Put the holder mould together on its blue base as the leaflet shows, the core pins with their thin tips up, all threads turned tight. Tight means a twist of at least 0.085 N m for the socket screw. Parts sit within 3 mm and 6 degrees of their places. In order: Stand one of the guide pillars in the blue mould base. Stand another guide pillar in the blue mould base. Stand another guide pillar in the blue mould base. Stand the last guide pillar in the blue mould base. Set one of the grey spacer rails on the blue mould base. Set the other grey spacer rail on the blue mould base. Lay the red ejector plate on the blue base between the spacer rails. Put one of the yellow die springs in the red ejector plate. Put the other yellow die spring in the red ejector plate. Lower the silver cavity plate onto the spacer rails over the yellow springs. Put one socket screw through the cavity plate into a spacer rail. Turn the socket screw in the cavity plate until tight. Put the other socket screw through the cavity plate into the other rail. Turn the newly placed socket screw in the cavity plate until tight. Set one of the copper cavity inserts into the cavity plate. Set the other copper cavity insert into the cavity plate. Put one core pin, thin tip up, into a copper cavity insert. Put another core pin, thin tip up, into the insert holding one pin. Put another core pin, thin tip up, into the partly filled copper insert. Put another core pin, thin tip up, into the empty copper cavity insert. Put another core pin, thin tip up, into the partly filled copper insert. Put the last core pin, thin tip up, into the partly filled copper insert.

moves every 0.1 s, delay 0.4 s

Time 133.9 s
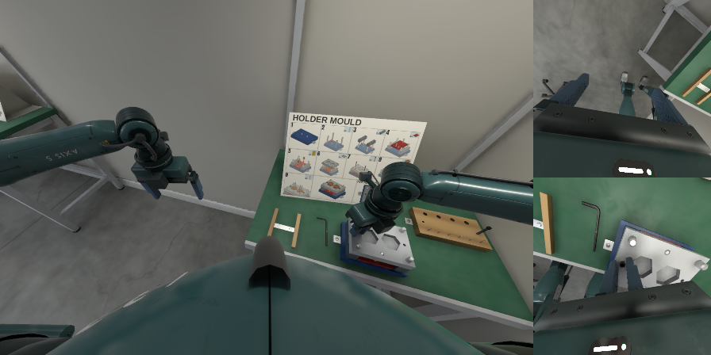C548 R564620304499600500587501549016e627549267 L439602322500600500600500500110e379545278

R500500500500440500500
R500500500501440500500e499495502
R500500500501439500500
R500500500501439500500
R500500500500440500500
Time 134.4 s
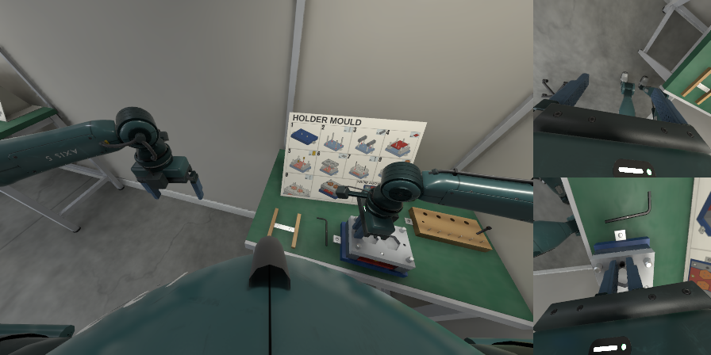C548 R564620304499600500496500600016e627547267 L439602323500600500600500499110e379545278

R500500500500440499500
R500500500501440500500e498495503
R500500500500440500500
R500499500500441500500
R500500500500440500500
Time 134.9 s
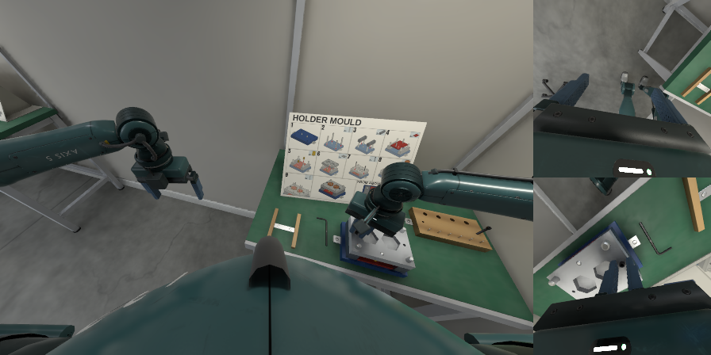C548 R564620304500600500408500540016e627546268 L439602323500600500600500500110e379545278

R500500500501441500485
R501500500501459500500
R500500500500484500500
hold
R500500500500502500500
